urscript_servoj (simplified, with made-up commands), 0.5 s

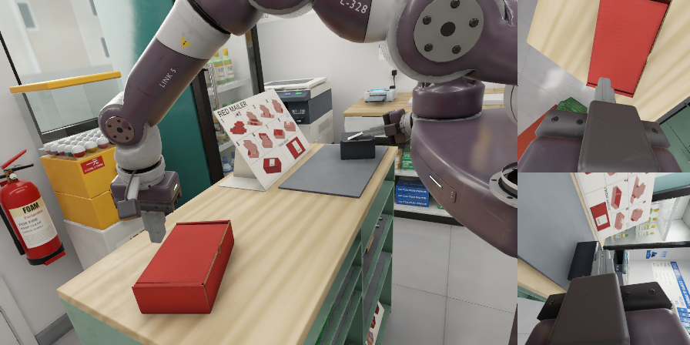R joints 106 34 53 112 -69 -81 -109, 188 -492 127, 81 -53 -25, 21 -14 97, 0. L joints -2 61 -13 79 16 42 -94, 617 126 149, 18 -19 -96, -98 -10 -16, 0. Torso joints 785. Base. Camera 304 557 432, 23 -90 -37, -97 -19 -14
right: servoj([1.8538, 0.5957, 0.9320, 1.9485, -1.2130, -1.4215, -1.8939])
right: rq_move(255)
left: servoj([-0.0393, 1.0663, -0.2216, 1.3863, 0.2764, 0.7355, -1.6335])
left: rq_move(255)
set_torso([0.785])
set_base([0.000, 0.000, 0.0000])

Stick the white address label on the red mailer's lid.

right: servoj([1.8649, 0.5136, 0.9309, 2.0334, -1.2299, -1.4173, -1.8942])
left: servoj([-0.0406, 1.0662, -0.2215, 1.3866, 0.2756, 0.7347, -1.6320])
